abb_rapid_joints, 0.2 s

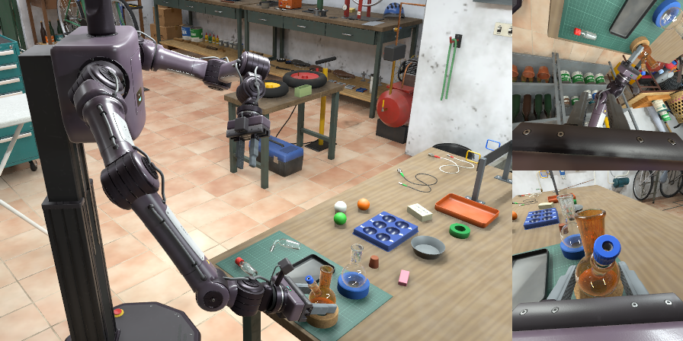R joints 49 64 -110 59 40 18 -88, 586 -474 55, 88 31 -36, 34 -94 2, 63. L joints 70 8 -66 89 -71 -3 36, 425 -196 283, -10 -67 -74, 83 -47 31, 28. Torso joints 798. Camera 365 -1367 836, 7 90 -44, 100 -7 0
T_ROB_R: MoveAbsJ [49.0,64.3,-109.8,59.2,39.8,18.0,-87.6], vmax, fine, tool0;
T_ROB_R: g_MoveTo 62.6;
T_ROB_L: MoveAbsJ [70.2,8.2,-65.5,89.0,-71.1,-3.0,35.7], vmax, fine, tool0;
T_ROB_L: g_MoveTo 27.7;
Set_torso [798.1];

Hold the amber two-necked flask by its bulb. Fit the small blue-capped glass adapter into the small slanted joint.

T_ROB_R: MoveAbsJ [47.7,62.9,-109.2,57.2,40.6,18.3,-87.1], vmax, fine, tool0;
T_ROB_R: g_MoveTo 52.8;
T_ROB_L: MoveAbsJ [70.2,8.2,-65.5,89.1,-71.1,-3.0,35.7], vmax, fine, tool0;
